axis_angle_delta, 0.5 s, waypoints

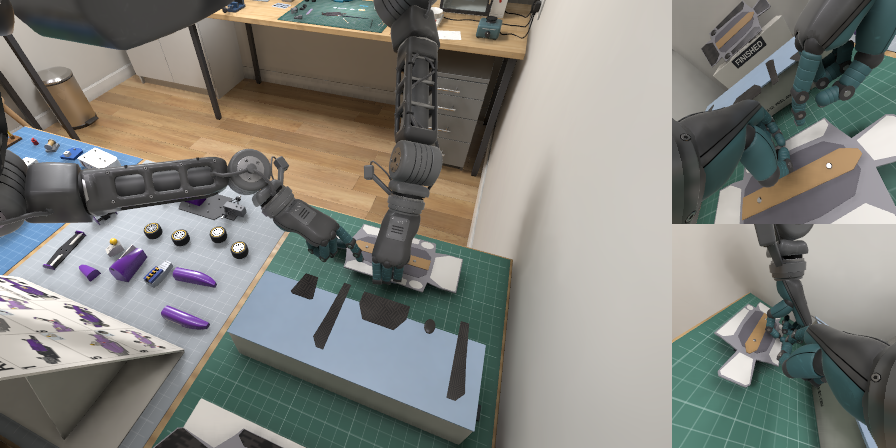R 277 -71 901, 21 -1 -98, 97 -10 21, 0, tips 33 78 94, 29 110 121, 5 40 64, -10 38 59. L 388 -56 878, 1 -2 -100, -5 100 -2, 0, tips 18 -37 106, 19 -57 108, 6 -44 74, -10 -40 66. Base. Camera 468 -461 1470, -27 62 -74, 92 38 -2

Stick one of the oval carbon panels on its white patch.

right position: 0.0 0.0 0.0; rotation: -0.02 -0.99 0.11 0.7; thumb: 0.0 0.0 0.0; index: 0.0 0.0 0.0; middle: 0.0 0.0 0.0; ring: 0.0 -0.1 0.1
left position: 0.8 0.0 -0.1; rotation: -0.99 0.16 -0.05 1.7; thumb: 0.0 0.0 0.0; index: 0.0 0.0 0.0; middle: 0.0 0.0 0.0; ring: 0.0 0.0 0.0
base: 0.0 0.0 0.0
